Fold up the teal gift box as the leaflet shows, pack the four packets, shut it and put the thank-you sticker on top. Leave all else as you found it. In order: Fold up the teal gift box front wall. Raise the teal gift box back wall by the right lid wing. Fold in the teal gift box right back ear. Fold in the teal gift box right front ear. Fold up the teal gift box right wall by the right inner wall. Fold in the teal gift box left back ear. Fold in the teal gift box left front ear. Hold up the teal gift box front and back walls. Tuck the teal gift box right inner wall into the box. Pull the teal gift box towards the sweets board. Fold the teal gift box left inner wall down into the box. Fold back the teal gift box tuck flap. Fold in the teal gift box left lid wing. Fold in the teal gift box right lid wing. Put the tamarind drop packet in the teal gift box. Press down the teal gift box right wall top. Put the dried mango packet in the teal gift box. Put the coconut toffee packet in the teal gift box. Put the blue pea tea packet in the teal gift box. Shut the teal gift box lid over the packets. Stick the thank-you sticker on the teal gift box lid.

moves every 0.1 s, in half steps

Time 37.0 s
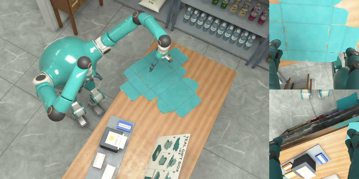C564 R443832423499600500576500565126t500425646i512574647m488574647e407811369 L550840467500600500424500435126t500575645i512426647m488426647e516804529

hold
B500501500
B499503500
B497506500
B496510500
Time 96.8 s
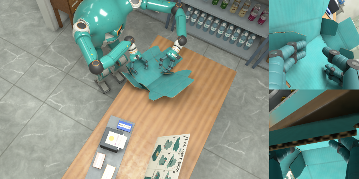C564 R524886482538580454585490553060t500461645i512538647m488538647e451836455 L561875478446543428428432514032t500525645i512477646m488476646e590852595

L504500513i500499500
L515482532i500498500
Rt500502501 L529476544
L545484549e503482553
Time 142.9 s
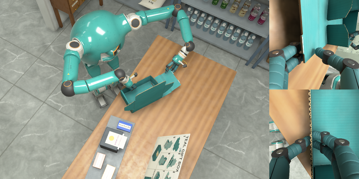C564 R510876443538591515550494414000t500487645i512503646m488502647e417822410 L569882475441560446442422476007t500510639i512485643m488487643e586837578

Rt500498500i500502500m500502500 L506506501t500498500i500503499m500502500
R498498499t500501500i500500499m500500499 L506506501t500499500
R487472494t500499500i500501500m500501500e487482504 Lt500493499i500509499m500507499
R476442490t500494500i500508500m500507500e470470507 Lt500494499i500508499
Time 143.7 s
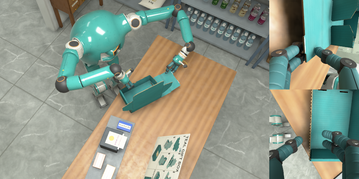C564 R503858439534593512558489420041t500468645i512525646m488526647e410814412 L570883475441560446442422476005t500510643i512487645m488489645e586838578

R506470487466448514500t500503500 Lt500504502i500499501
R514486489459438515500 Lt500508503i500494502m500493502
R518496491454436515500 Lt500507502
R516496490453436517500e551478514 Li500494501
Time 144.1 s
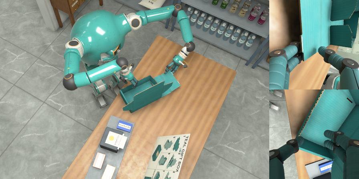C564 R505855437522597494589477460040t500471645i512528647m488528647e421810414 L570883475441560446442422476018t500518645i512482647m488483647e586838578

R515496492453434517500e545474518 Li500497500
R515496492454434515500 Lt500501500i500500499
R517496493454436515500
R516504490456438516500 Li500502500
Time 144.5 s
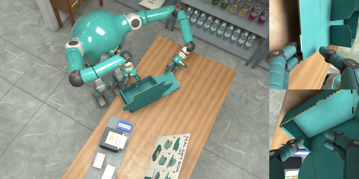C564 R508855435520593470598484514040t500471645i512528647m488528647e430806417 L570883475441560446442422476021t500519646i512481646m488482647e586838578

R516532486467454512500
R516564481481472506500
R513582479e509536487
R510586480e509540487
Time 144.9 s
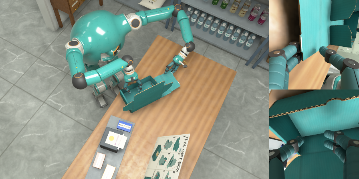C564 R512868430522590462594491533040t500471645i512528647m488528647e434811416 L570883475441560446442422476020t500519646i512481647m488482647e586838578

R512582481500500500500e511542487 Li500502500
R511576483e512538490 Li500502499
R506560487499500497500
R504544493497498496500
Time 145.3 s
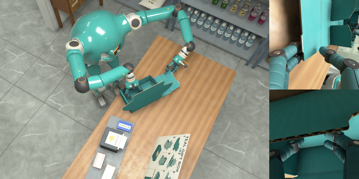C564 R514883427522589461594491533040t500471645i512528647m488528647e436819414 L570883475441560446442422476020t500519646i512483646m488482647e586837578

R502534496496498498500
R501526498496500498500
R501516498
Li500500501
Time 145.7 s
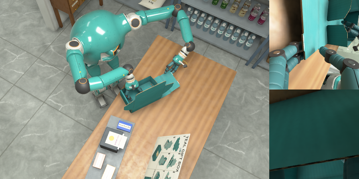C564 R514886427524588459594490534040t500471645i512527646m488528647e436821414 L570883475441560446442422476020t500519646i512482646m488482647e586838578

hold
Rt500500501 Li500501500
Ri500502501
hold
R499512497500500500500 Li500502499
Ri500502502
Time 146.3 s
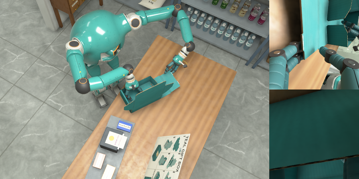C564 R514886427524588459594490534040t500471645i512527646m488528647e437821414 L570883475441560446442422476020t500519646i512481647m488482647e586838578

L501498498
hold
R499514497
Ri500503501
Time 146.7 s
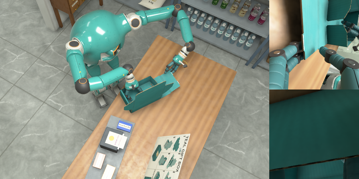C564 R514886427524588459593490534040t500471646i512527646m488528647e436821414 L570883475441560446442422476020t500519646i512482647m488482647e586838578

L502502496494506495500i500502499
R499516497i500504501 L502506496484518487500
L501500498477526484500i500501499m500499500
L498490499473528482500
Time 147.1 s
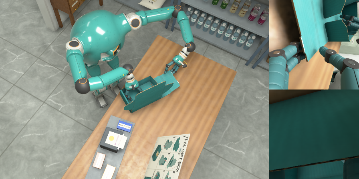C564 R514886427524588459594490534040t500471645i512527646m488528647e436821414 L570883475439559447434425491020t500519646i512482646m488482647e587839578

Ri500504502 L495480502467530477500t500502500i500498500m500498500
L491474504462536472500m500498500
L488470505455542469500t500504500i500496500m500496500
L487468503450546466500e500496504
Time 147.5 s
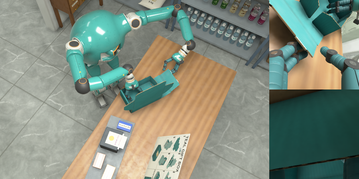C564 R514886427524588459593490534040t500471645i512527646m488528647e436821414 L568878476437557447423443530026t500521646i512477647m488480647e586839579

L487468500446550464500t500505500i500497499m500495500
L484466496441554461500i500499499
R499518497i500505502 L483472494439556461500t500505500i500497499m500495500
L479474487436558459500t500504500i500498499e506528479
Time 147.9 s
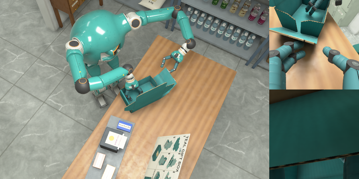C564 R514886427525588459593490534040t500471646i512527646m488528647e436821414 L564870476433554449434488574036t500526646i512472646m488475647e587842578

L479478479436558459500t500506500i500495500m500494500e508534466
L477478470433562455500i500496500e509542455
L478482464437560457500t500505500i500494500m500494500
Ri500506502 L478486460441554461500i500495500
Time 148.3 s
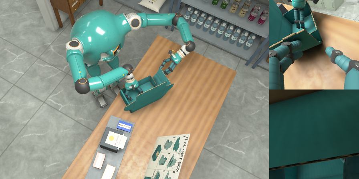C564 R514886427525588459593490534039t500471646i512527647m488528647e436822413 L559866470429554454478544587047t500532646i512467646m488469647e589850569

L479488458448548465500t500505500i500493500m500495500
L480492459457540470500i500494500
L481498462465534476500t500504500i500493500m500496500
L482504464471530478500
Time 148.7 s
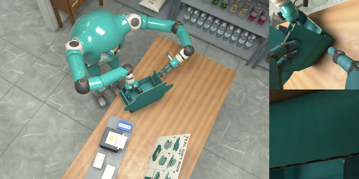C564 R514886427525588459593490534039t500471646i512527647m488528647e436822413 L554864461428556460521573565058t500538646i512461646m488464647e589857555

L486508470476522481500t500503500i500494501m500497500
L492508480483516485500
Rt500499501 L494508486487514485500t500503500i500496501m500497500e499496484
Ri500506502 L494510486487514485500t500502500m500498500
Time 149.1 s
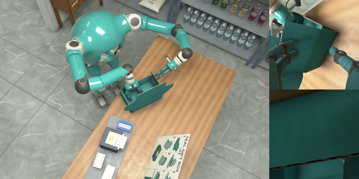C564 R514886427525588459593490534039t500471646i512528647m488528647e436822413 L552865457430560461538577552065t500540646i512456647m488461647e588858549

Rt500498500 L494510486484516483500i500499500
Ri500507501 L495512484485518481500i500501500
L494508481486518479500i500502500
L491506482487516482500i500502500
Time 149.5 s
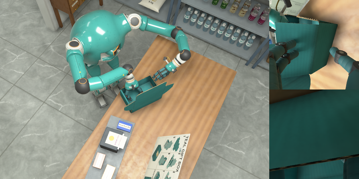C564 R514886427525588459593490534040t500471645i512528646m488528647e436822413 L551867454433565463553576538066t500541646i512456647m488460647e588859544

Ri500507502 L487506485492512485500i500503500
R501516498t500498501 L483506485499504488500i500503500
L480508486504500493500i500504500
L478510487504500493500
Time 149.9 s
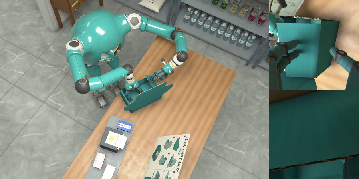C564 R514886427524588459593490534040t500471645i512528646m488528647e436822413 L547868451438570465561571534064t500541646i512460646m488462647e587858540

L478514487504500493500i500502500
Ri500507503 L479518485505500494500m500498500
Rt500498502 L482520487504500496500i500499500
L483524489503500495500i500499500m500498500
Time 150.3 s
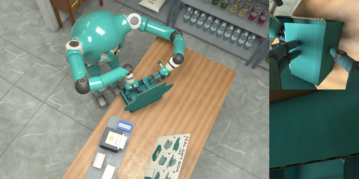C564 R514886427525588459593490534040t500471646i512527647m488528647e436822413 L543872449441573467564568536064t500541646i512460646m488460646e586858536

Ri500508502 L488520492m500498500
Ri500508502
hold
Lm500501500
Rt500497500 Lt500499500m500501500
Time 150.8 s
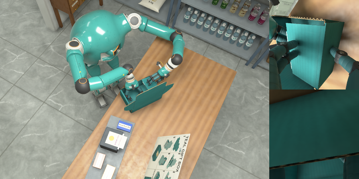C564 R514886427524588459594490534039t500471646i512527647m488528647e436821414 L542873448442574467565567536065t500542645i512460646m488459646e586859535

Ri500509502 L501510498504500496500t500499500i500505500m500505500
L504518500511500483500t500500501
L504524500516500472500t500496500i500503500m500503500
L504522497521500463500t500494499i500503500m500503500
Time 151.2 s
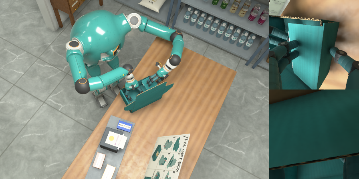C564 R514886427525588459593490534040t500471645i512527647m488528647e436822413 L542876449451583473572556540062t500541646i512462646m488461646e585856532

L502522496521500459500t500493499i500504500m500504500
L501522498521500459500t500494500i500505500m500505500
Ri500510502 L501524498522498462500t500495500i500505500m500505500
L501524498521500463500t500496500i500505500m500505500e479470452
